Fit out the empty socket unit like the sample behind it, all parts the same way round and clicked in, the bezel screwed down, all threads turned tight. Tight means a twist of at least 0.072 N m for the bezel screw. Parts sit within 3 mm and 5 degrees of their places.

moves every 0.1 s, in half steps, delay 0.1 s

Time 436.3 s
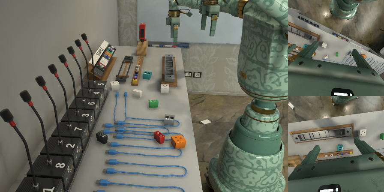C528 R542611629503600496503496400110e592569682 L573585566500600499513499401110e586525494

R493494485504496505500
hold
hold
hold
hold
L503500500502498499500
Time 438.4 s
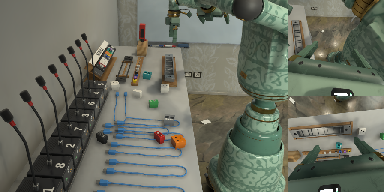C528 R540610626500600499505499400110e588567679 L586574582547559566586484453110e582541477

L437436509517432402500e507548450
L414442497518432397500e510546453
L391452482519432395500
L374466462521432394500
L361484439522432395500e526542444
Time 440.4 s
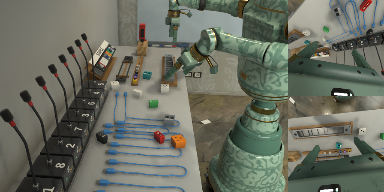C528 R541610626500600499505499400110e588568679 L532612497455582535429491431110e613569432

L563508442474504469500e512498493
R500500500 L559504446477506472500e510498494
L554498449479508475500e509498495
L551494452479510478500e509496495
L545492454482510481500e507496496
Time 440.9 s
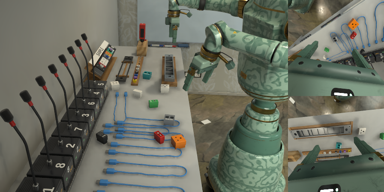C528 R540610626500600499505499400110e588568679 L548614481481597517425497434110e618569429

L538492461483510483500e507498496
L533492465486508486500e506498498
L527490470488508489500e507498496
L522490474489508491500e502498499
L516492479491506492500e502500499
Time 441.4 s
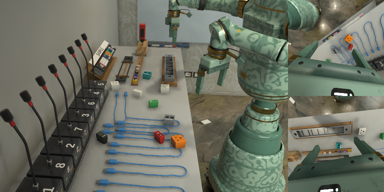C528 R540610626500600499505499400110e588568679 L559612471496600505420500440110e621568428

L511496485493504495500
L508496491
L506498495499502498500
hold
hold
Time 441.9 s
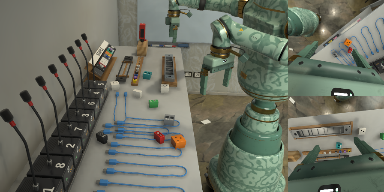C528 R540610626500600499505499400110e588568679 L562611467500600500417500443110e621568427

R503496479500500500460 L519496495500500500460
R508492454500500500460 L541498489500500500460
R513494422500500500474 L561520483500500500465
R516500398 L574546477
R516510382 L574570477
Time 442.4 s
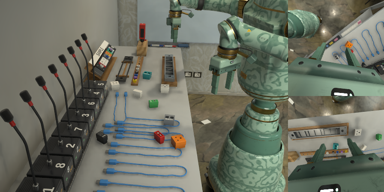C528 R542609616500600499505499400065e583567675 L569613465500600500417500444063e629568425

R517520377 L569588479
R517528377 L558598482
R518534378e449522405 L547600487
R519542380498502501500e456530401 L535590492
R518550381e465534399 L523574494
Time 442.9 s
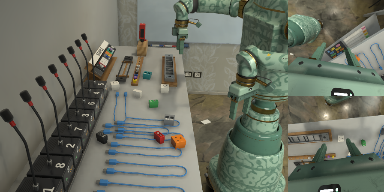C528 R546615583500600500505500400063e567568652 L586637460501600500417500444063e647570421

R516558385e475540398 L513554497
R515564391e485546398 L506534498
R516574398498500501500e496554402 L504516499
R514580408e505558410
R511578426e514556426
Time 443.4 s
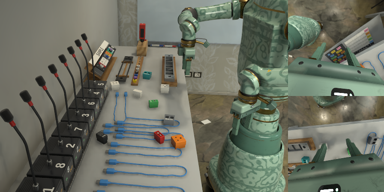C528 R551634550500600500504500400063e562582619 L590651459501600500417501444063e648573421

R508570444e516550445
R506554464e515538464
R503538479e512528480
R499520493
hold
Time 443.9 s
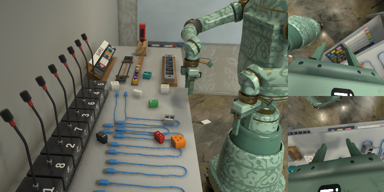C528 R553648538500600500504500400063e565590610 L590650459501600500417500444063e648573421

hold
hold
hold
B502498498
B505495495
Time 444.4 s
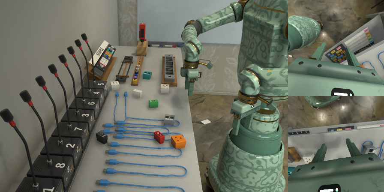C528 R553649538500600499504499400063e565591610 L590650459501600500417500444063e648573421

B509492491
B512489487
R500500500 B515486483
B518483480
B521480477
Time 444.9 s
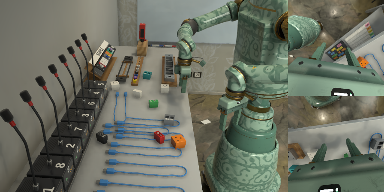C528 R545649548500600499500499400063e561591618 L579650467501600500415500448063e637573426

B523478475
B525476473
B526474471
B527473469
B528473469
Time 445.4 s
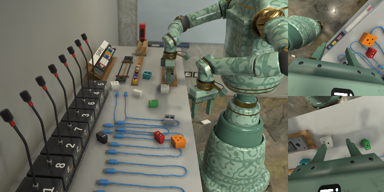C528 R528649575500600499488499401063e552591643 L552650490501600500409501458063e603573444

B528473469
B527473470
B526474471
B525476472
B524477473
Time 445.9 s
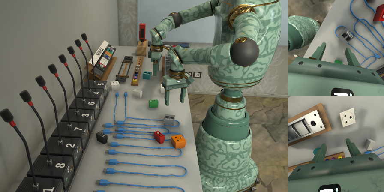C528 R516649600500600499478499402063e547591663 L531650513501600500406501467063e580573460

B522479476
B520481479
B517484482
B514487485
B510491488
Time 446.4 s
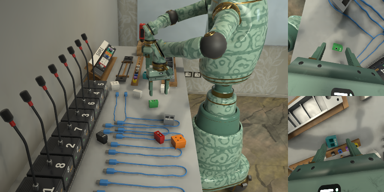C528 R507649621500600499470499405063e543591683 L515650534501600500403501475063e558573477

B507494492
hold
hold
hold
hold
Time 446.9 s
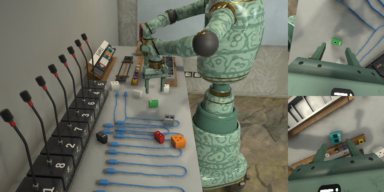C528 R506649626500600499468499405063e543591688 L512650538501600500403501477063e553573482

hold
R498520504 L498520504500504500500
R497540505500498500500 L494540505500506500500
R498544504 L495544504500506500500
R500536503 L498538501
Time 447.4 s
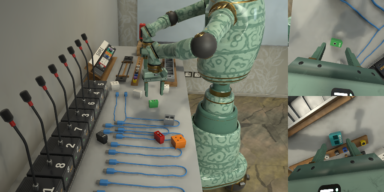C528 R505655626500600500469499405063e544594688 L511656539501600500402501480063e551575483

R501532502 L500532500
R502528499 L501528502
R500522500 L500520500
R500514500 L500514500
R501506502
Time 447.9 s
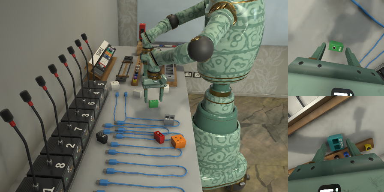C528 R505663626500600499469499405063e546599686 L511664539501600500402501481063e549578485

R501502502500500500460 L503502500498500501460
R501500502500500500460 L502500499498500501460
R500498500500500500460 L500500500500500500460
R500498500501500502490 L500500500500500500490
R500498500501500502490 L500500500501500502490
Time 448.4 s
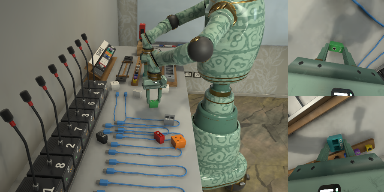C528 R505663626500600500469500405044e546599686 L511665539500600499402500481044e549579485

R500500500500500500490 L500500500500500500490
L500500500500500500500
hold
R501496502
R503478503498498501500
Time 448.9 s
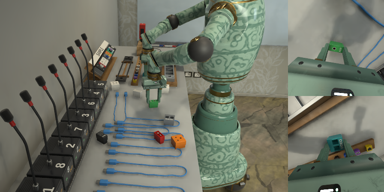C528 R505664626500600500469500405044e546599686 L511665539500600500402500481044e549579485

R508458509500490500500
R522448529500466500500
R536446553500440500500
R549454571502424499500
R558462582502416499500
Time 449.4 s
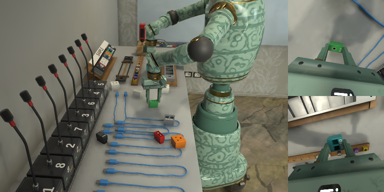C528 R511652635498600499501499400044e547594696 L511665539500600500402500481044e549579485

R562472586502414499500e550498588
R562480589503414497500e560502588
R563488591503414497500e567500583
R564492589502416499500e577500579
R564496589502416499500e586500574
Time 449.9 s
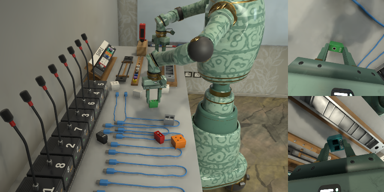C528 R529645661498600499578501437044e565593724 L511665539500600500402500481044e549579485

R562500586502418499500e588498567
R554506577502428499500e583498556
R545510564502442499500
R534510547502466499500
R523510533502486499500
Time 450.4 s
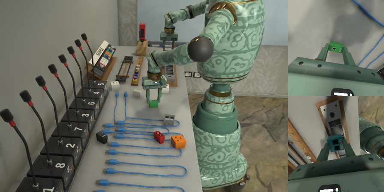C528 R541647679499600500599501489044e583592737 L511665539500600500402500481044e549579485

R511506517
hold
hold
R500508497
R499516496500502503500
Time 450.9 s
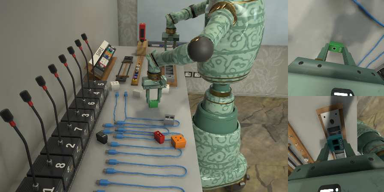C528 R544649682499600500600501492044e588592739 L511665539500600500402500481044e549579485

R500522497
R502526499
R500526500
R500526500
R500528500
